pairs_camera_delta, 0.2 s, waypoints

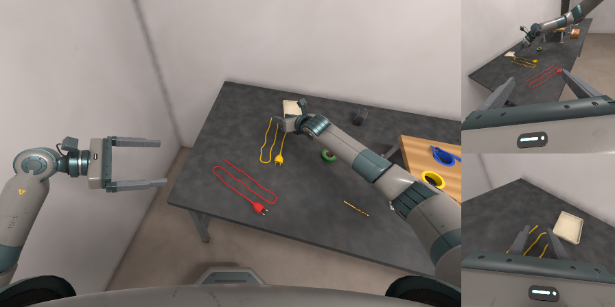R 229 -162 931, -24 -29 93, 96 -23 17, 45. L -206 24 592, 87 0 50, 31 78 -55, 128. Base. Head 0 54. Camera 743, 0 -58 -82

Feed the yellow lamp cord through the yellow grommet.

R: position x=+3 y=+0 z=+1 rotation rx=+0.1 ry=+0.0 rz=-0.4 grip=-1 | L: position x=+0 y=+0 z=+0 rotation rx=+0.2 ry=+0.2 rz=-0.1 | base forward=+0 left=+1 turn_left=+0.0 | head pan=+0.0 tilt=-0.1
